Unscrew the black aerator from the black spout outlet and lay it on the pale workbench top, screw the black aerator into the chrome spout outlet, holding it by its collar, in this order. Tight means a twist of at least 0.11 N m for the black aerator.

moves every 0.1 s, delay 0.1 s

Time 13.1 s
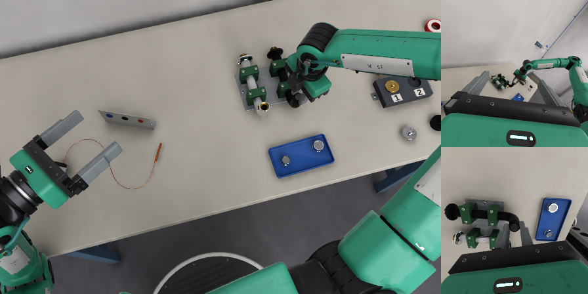C570 R549718362500600500567500426022e612615314 L449644308568508573570464439110e389728251

R499499498500447500500
R499499498500447501500e507512500
R499499498500447501500
R499499498500446500500
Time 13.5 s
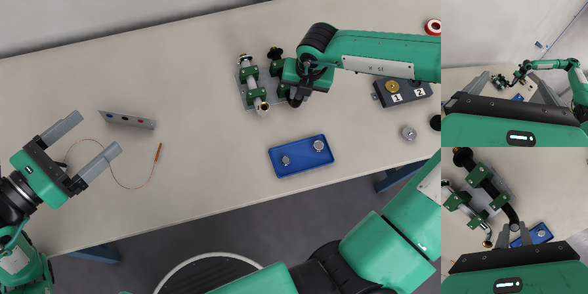C570 R548718363500600500600500497022e614619313 L449644308568508573570464439110e389728251

R499499498500446501500
R499499498500447501500
R500499498500447500500e504509500
R500499498500447500500
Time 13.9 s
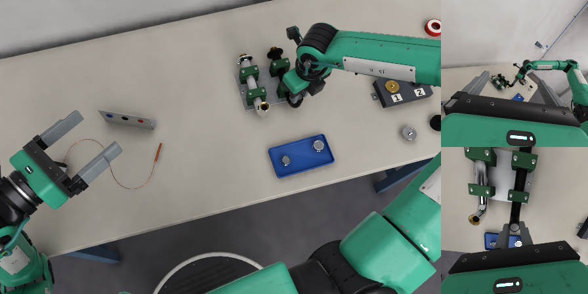C570 R548718363500600500570500571022e616622313 L449644308568508573570464439110e389728251

R500499498500447500500
R500499498500447500500
R500499498500447500500
R500499499500447500500e501506502
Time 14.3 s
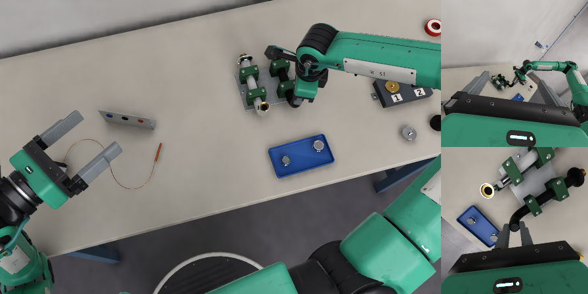C570 R548718362500600500497500600022e617624313 L449644308568508573570464439110e389728251

R500499499500447500500
R500499499500447500500
R500499499500447500500e499504502
R500499499500447500500
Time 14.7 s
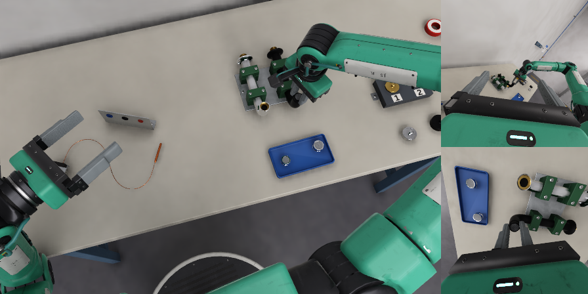C570 R548718362500600500426500567022e618627312 L449644308568508573570464439110e389728251

R500499500500447500500
R499499500500447500500e499505503
R499499500500447500500
R499499500501446500500
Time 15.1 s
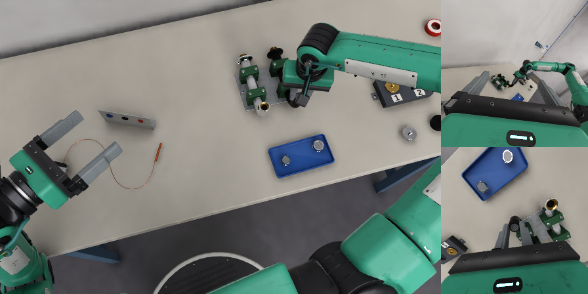C570 R549718362500600499400500492022e619628313 L449644308568508573570464439110e389728251

R499499500501450500500
R498499500500469500500
hold
hold
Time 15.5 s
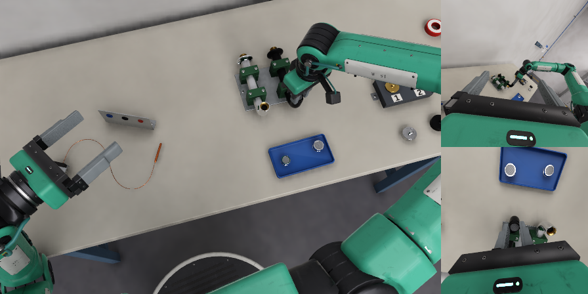C570 R549718362501600499421500439023e619628313 L449644308568508573570464439110e389728251

hold
R499499499500500500500
hold
hold
hold
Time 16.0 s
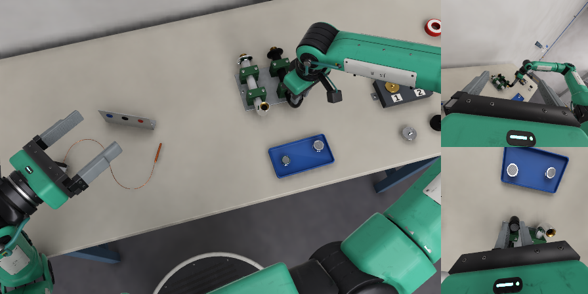C570 R549718362501600499422500438022e619628313 L449644308568508573570464439110e389728251

R500499499500500500500
hold
hold
hold
R499499499500500500510
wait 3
